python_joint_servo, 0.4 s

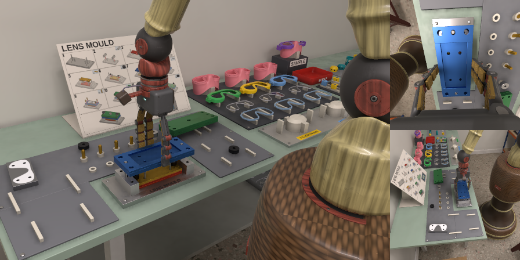R joints 15 14 36 103 -1 27 106, 493 -128 84, 0 0 -100, 86 -52 0, 83. Torso joints 239. Base. Camera 108 604 573, 32 -83 -46, -93 -38 4
arm.servo_j([0.270, 0.241, 0.636, 1.795, -0.009, 0.465, 1.852])
arm.gripper.move(0.083)
torso.move(0.239)
base.move(0.000, 0.000, 0.000)

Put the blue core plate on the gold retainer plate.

arm.servo_j([0.268, 0.246, 0.641, 1.793, -0.009, 0.457, 1.853])
arm.gripper.move(0.069)
